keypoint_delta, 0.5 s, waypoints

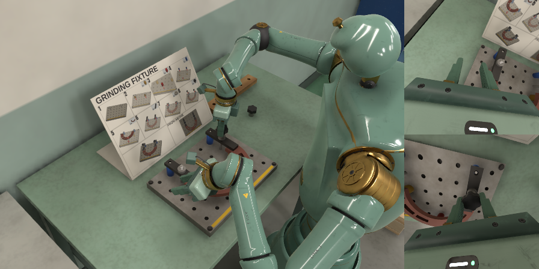R 95 837 892, 0 100 -1, 29 1 96, 35. L -33 802 625, -65 68 33, 45 1 89, 39. Base. Camera 960, 2 70 72, 100 -3 0

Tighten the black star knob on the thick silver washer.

R498501500472500545530499454 L499501499500499501500499501 B500500500
